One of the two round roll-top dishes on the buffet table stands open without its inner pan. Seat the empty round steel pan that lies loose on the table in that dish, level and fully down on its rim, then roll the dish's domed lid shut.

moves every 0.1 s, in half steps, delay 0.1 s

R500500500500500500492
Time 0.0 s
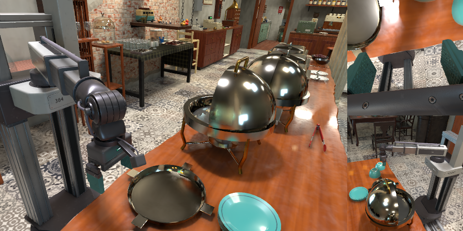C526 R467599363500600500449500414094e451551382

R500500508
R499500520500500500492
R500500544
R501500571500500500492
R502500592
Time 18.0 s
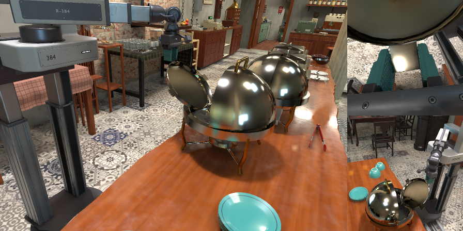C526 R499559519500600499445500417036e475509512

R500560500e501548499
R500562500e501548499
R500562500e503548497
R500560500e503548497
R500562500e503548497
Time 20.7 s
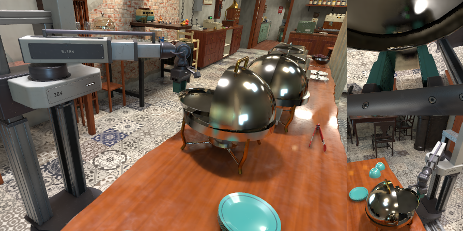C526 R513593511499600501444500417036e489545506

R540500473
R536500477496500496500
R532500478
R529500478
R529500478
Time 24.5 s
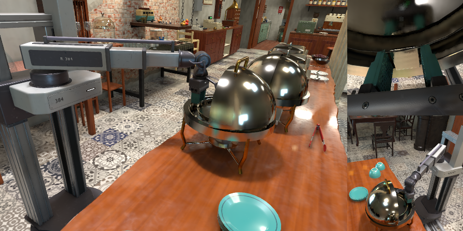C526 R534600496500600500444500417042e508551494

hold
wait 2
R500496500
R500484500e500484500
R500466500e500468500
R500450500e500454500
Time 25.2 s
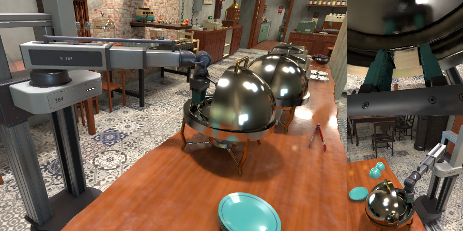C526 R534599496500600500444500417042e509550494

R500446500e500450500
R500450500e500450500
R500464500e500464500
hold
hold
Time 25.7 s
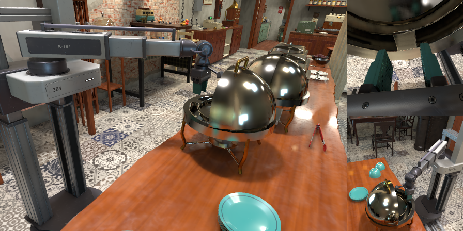C526 R534587496500600500444500417042e509539494

hold
hold
hold
R503500500499496499500
R504500499495492494500
R509498495492482488500
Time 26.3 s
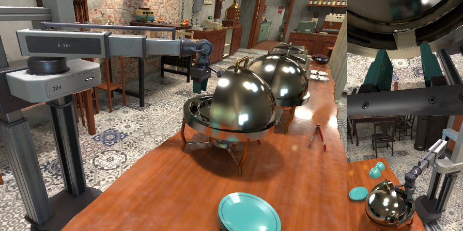C526 R534587496500600500444500417042e509538494

R512498492488474484500
R514496489484470483500
R514494489482468481500
R516492488481468482500
R516490488479468484492
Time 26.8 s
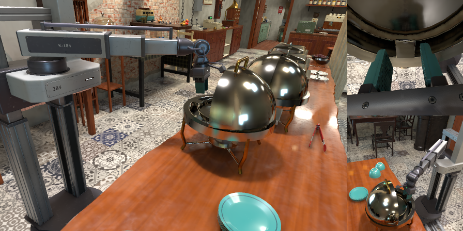C526 R537586494514599490463496407042e505538496

R517488489479468484500
R517486489476470484492
R517484489476470484500
R517482489475470485492
R517480489473470487493
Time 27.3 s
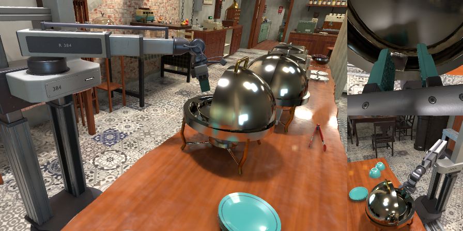C526 R541583491531593478487482403034e501538498

R514478489473472487500
R514476489472474488500
R514474489471474486500
R516472491469474488500
R512472492468474489500
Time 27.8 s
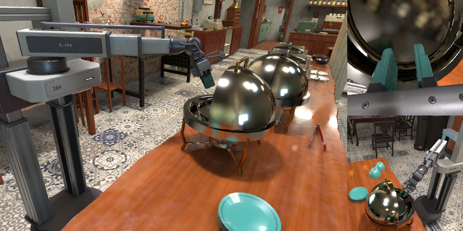C526 R545578488547582467507460409027e497538500

R510472493466476491500
R509470495468476492500
R509470495468478492500
R509466495465478492500
R506466495465480492500
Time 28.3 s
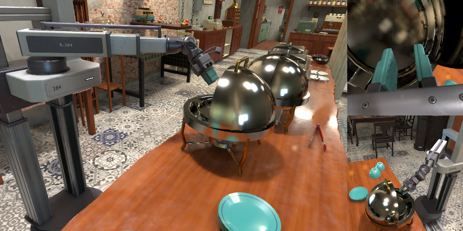C526 R548571487560568458521436426027e494538503

R507464496465482492500
R509460495463482490500
R509458495463484490500
R510454493462486489500
R513450490462490486500
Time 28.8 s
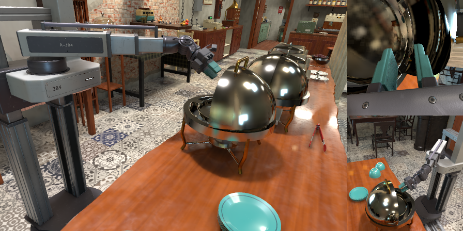C526 R550562485572549451526416453027e490538505

R516446488461492485500
R522442485464492482500
R527438480464494479500
R536440474467498479500
R549454467476500484500
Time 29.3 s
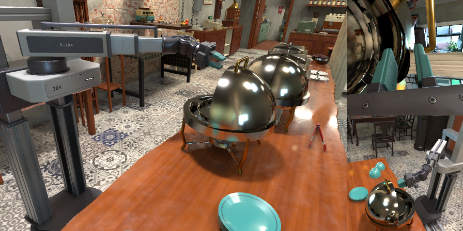C526 R554549482580523445516403483027e490538504

R559474461489500488500
R558488459
R551496463
R542500471500500500500
R535502476501500501500
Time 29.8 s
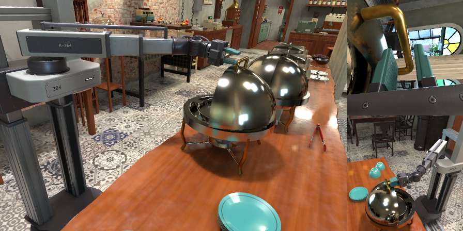C526 R567543474582510443508401494027e502538498

R525504482
R516504488501500501500
hold
hold
hold
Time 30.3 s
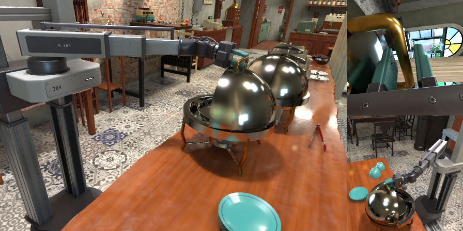C526 R572544470582512444509401493027e508538495

R500500500500500500492
hold
R500500500500500500492
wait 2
R500500500500500500492
hold
R500500500500500500492
hold
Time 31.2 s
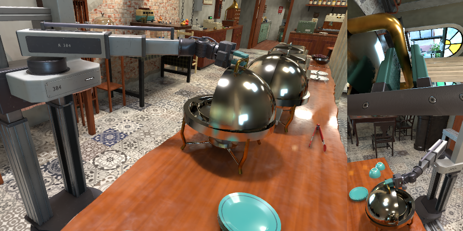C526 R572544470582512444509401493019e508538495

R500498500500500500494
R500498500
R500498500499500501494
hold
hold
R499498501
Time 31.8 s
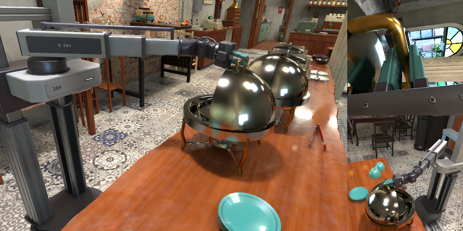C526 R572544470582512444509401492014e507538495

R494498505
R487496510497500500500
R470496520
R452496531
R438500542
R431504549500500506500
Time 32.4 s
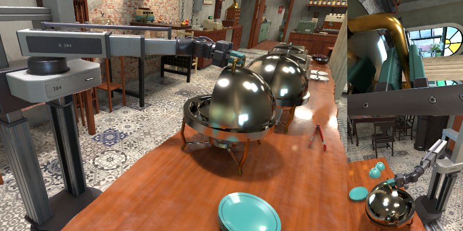C526 R568544472582511444508401493014e503538497

R425512552503500509500
R425518552504500510500
R426526550508500514500
R429534550509500519500
R429542550512500522500
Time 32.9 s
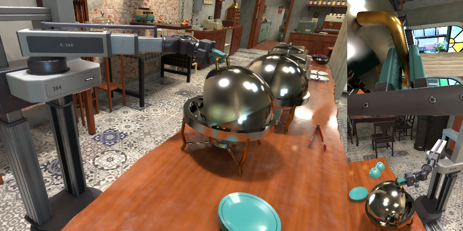C526 R552546483581517444513401490014e488538506

R434548546515498524500
R438556545518498527500
R441560542519500532500
R447564540522500535500
R452564534523500536500
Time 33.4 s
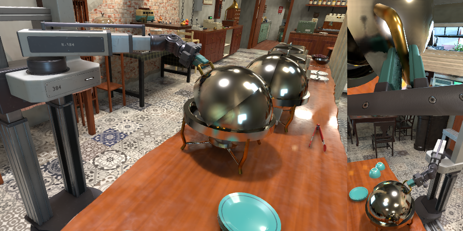C526 R536557495576539448532408477014e475538513

R461562529523500536500
R465558524524500535500
R471556522524500535500
R474552519524500535500
R480548516524500535500
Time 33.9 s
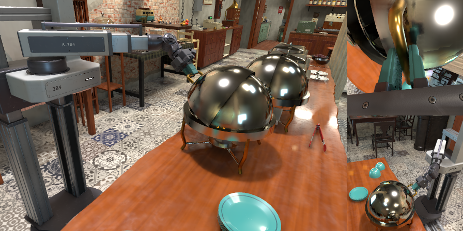C526 R526571501561567458556426462014e473538514

R481544515526500533500
R484540512525500532500
R487534510523502530500
R491526508519502526500
R494516505514502517500
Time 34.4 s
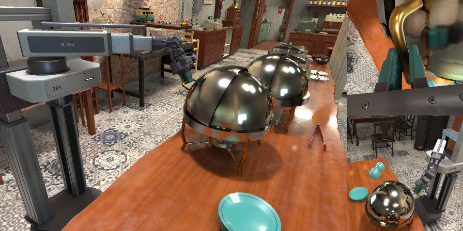C526 R522581505540588473573452451014e478538511

R497508503508502509500
hold
hold
hold
R501504501
R501514501e501514499
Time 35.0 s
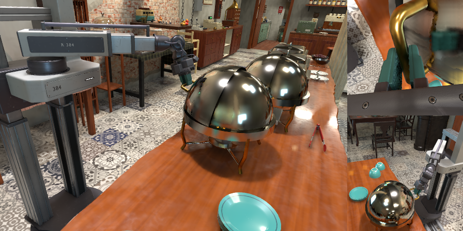C526 R521583505532592478576461448014e481538510

R501526501e501524499
R503528500e500526497
hold
hold
hold
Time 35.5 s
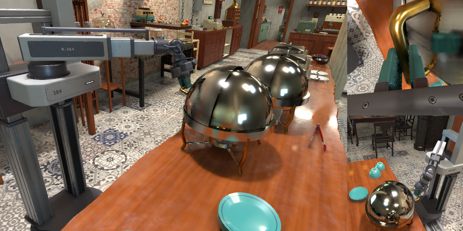C526 R520587506532592478576461449014e481543510

R506504497501502499524
R504502499
R501502501
R499502501
hold
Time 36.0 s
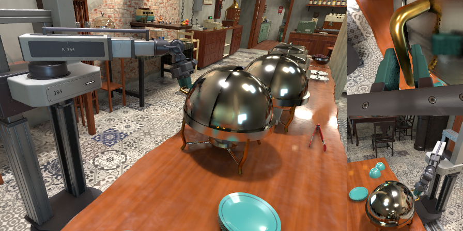C526 R520588506532592478576461448025e480543510

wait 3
R500500500
hold
hold
R500498500
R500486500e500486500
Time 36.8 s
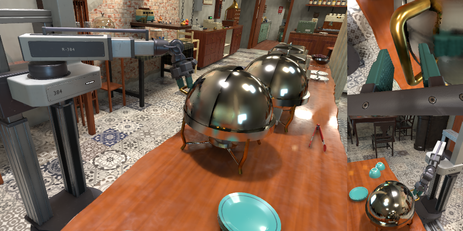C526 R520587506532592478576461448038e480543510

R500472500e500470500
R500454500e500460500
R500442500e497452503
R500438500e497450503
R500440500e499452501
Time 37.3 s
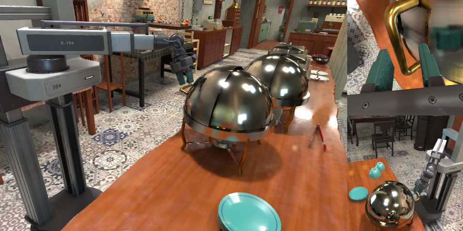C526 R520580506533592478576460448038e480535510

R500440500e500452500
R500442500e500452500
R500440500e500452500
R500440500e500450500
R500442500e500452500
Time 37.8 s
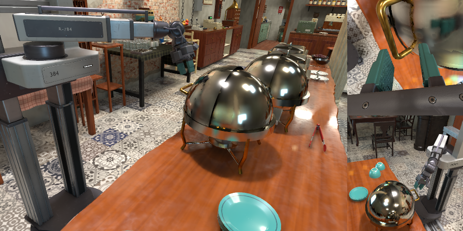C526 R520567506533592477575460448038e479523510

R500450500e504452499
R500462500e506460497
hold
hold
hold
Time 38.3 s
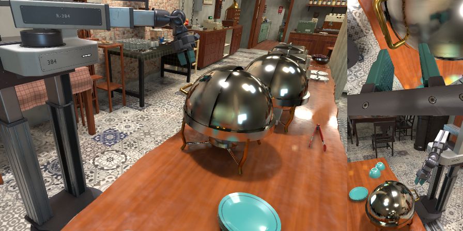C526 R520557506532592478576461448038e480512510

hold
hold
hold
hold
hold
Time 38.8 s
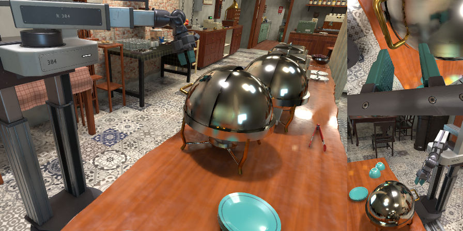C526 R520558506532592478576461448038e480513510

hold
hold
hold
hold
hold
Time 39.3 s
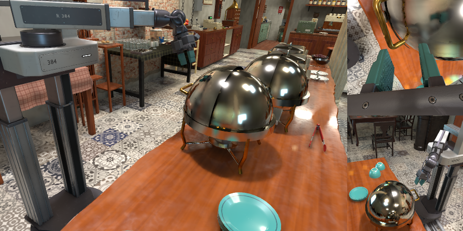C526 R520558506532592478576461448038e480513510

done
